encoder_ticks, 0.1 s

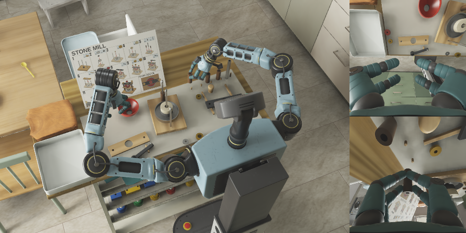R joints 99 31 -109 74 -63 55 54, 602 -90 100, 16 43 -89, -94 35 0, 0, tips 19 -9 128, 19 5 127, -19 16 130, -19 -16 130. L joints 125 73 -95 104 -72 115 -55, 401 360 300, 0 0 -100, 0 -100 0, 28, tips 19 23 110, 19 -22 109, -19 -22 109, -19 22 109. Torso joints 715. Base. Camera -529 487 1649, 51 -21 -83, -38 -92 1
3175,2405,806,2888,1336,2677,2666,0,19,-9,128,19,5,127,-19,16,130,-19,-16,130,3471,2881,973,3229,1227,3359,1417,28,19,23,110,19,-22,109,-19,-22,109,-19,22,109,715,0,0,2048

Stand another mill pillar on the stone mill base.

3211,2414,808,2933,1331,2689,2709,0,19,-9,127,19,3,126,-19,4,126,-19,-4,126,3472,2881,973,3230,1227,3359,1417,29,19,23,110,19,-22,109,-19,-21,109,-19,22,109,716,0,0,2048
